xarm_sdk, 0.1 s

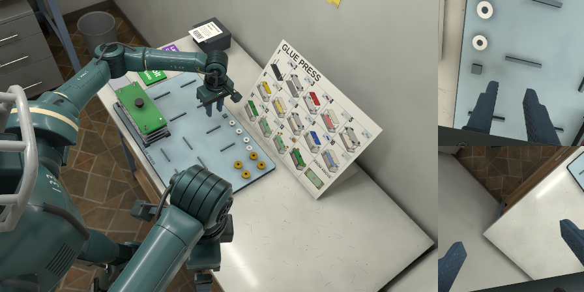R 404 -102 437, 0 0 -100, 0 100 0, 110. L 474 473 89, -1 0 -100, -87 -50 1, 30. Base. Camera 394 -297 1054, 7 54 -84, 100 -8 4
right.set_servo_cartesian([403.8, -102.3, 436.8, -180.0, 0.1, 180.0])
right.set_gripper_position(850)
left.set_servo_cartesian([474.1, 473.2, 89.4, 179.4, 0.0, -60.1])
left.set_gripper_position(235)
base.move(0.0, 0.0, 0.0)

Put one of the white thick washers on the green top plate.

right.set_servo_cartesian([403.9, -102.3, 436.8, -180.0, 0.0, 179.9])
left.set_servo_cartesian([522.3, 468.1, 78.4, 180.0, 0.2, -60.3])
base.move(-0.1, 0.0, 0.0)
